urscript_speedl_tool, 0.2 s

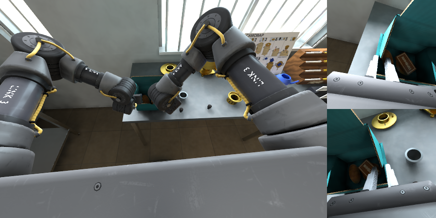R 21 520 426, -4 66 75, 100 2 4, 22. L -171 521 419, -1 66 75, 100 -3 4, 19. Base. Camera 1428, 0 85 53, 100 0 0

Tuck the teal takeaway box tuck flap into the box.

speedl(in_tool([0.021, 0.003, -0.080, -0.01, -0.11, -0.03]), a=5) # right
rq_move(194) # right
speedl(in_tool([0.008, -0.013, -0.069, -0.56, -0.22, -0.01]), a=5) # left
rq_move(200) # left
set_base([0.000, 0.000, 0.00])
